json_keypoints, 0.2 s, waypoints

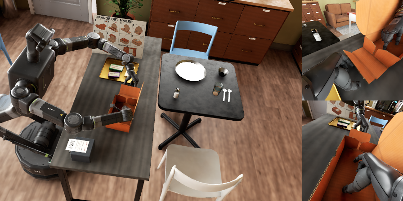R 586 -48 15, -36 8 -93, 23 97 -1, 61, tips 16 -4 124, 15 100 124, 6 43 74, -10 40 66, -21 39 60. L 604 214 19, -27 -51 -81, -93 36 8, 37, tips 15 -9 124, 15 -77 125, 6 -44 74, -10 -40 66, -21 -39 59. Base. Camera 738 -1106 1385, 2 67 -74, 99 11 13
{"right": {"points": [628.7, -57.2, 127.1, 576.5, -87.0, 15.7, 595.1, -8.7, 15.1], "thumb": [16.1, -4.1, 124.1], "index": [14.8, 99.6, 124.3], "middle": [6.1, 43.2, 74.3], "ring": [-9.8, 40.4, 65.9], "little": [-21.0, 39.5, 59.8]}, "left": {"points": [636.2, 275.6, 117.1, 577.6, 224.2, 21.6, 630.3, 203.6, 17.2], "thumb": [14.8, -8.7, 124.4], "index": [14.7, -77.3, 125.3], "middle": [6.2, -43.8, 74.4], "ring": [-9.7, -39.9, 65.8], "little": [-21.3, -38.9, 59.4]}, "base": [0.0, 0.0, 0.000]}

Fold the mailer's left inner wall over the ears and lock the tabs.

{"right": {"points": [625.5, -61.8, 110.9, 574.7, -84.4, -0.4, 589.7, -20.8, -0.9], "thumb": [9.2, -3.3, 124.1], "index": [14.8, 90.2, 126.3], "middle": [6.1, 43.5, 73.7], "little": [-21.7, 39.2, 59.1]}, "left": {"points": [635.6, 257.3, 113.1, 582.9, 203.2, 17.3, 623.4, 187.3, 13.9], "thumb": [14.8, -19.3, 124.4], "index": [14.7, -70.6, 125.2], "middle": [6.2, -43.7, 74.5], "ring": [-9.8, -39.9, 65.5], "little": [-21.1, -38.9, 59.5]}, "base": [-0.1, -0.2, -0.001]}
